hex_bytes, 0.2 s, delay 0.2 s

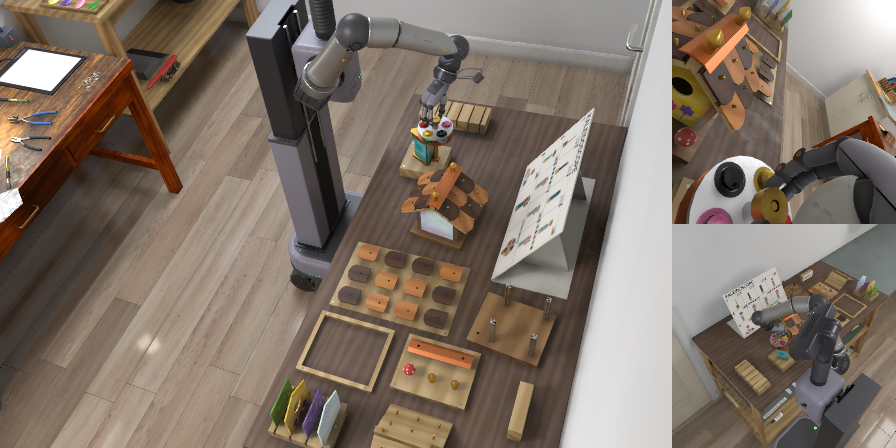R 100 1332 1440, 0 100 0, -77 1 -64, 23, tips 13 22 105, 21 57 105, 6 58 106, -9 36 46. Base. Camera 1527, -10 77 63, 99 13 0

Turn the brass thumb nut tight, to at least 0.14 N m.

7FE8097FE7F37EA3ACA11800800800800800800800800800800800800800800800
